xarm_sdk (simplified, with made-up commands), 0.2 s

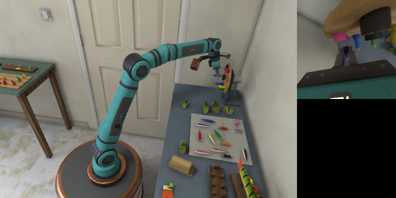R 715 564 149, 33 2 -94, 3 -100 -1, 13. Base. Camera 518 -733 875, -18 77 -61, 97 22 0
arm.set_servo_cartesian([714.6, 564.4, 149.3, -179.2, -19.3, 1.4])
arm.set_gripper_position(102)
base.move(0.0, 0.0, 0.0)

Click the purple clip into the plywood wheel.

arm.set_servo_cartesian([723.2, 564.0, 149.4, -179.2, -19.4, 1.4])
arm.set_gripper_position(1)
base.move(0.1, 0.0, 0.0)
